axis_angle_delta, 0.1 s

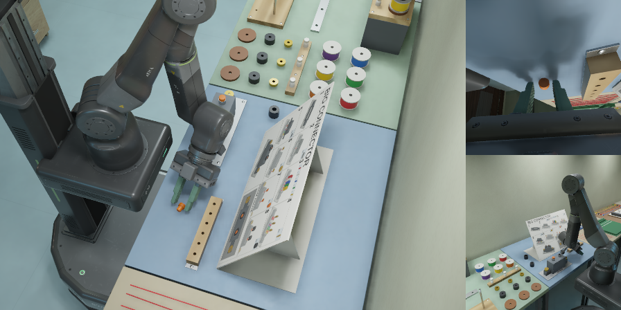R 292 -112 21, -18 -66 -73, 97 -26 0, 30. Base. Camera 604 -683 1188, -17 53 -83, 95 30 0

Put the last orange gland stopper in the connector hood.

position: 0.2 0.3 -0.3; rotation: -0.97 0.23 0.00 12.8
base: 0.0 0.0 0.0
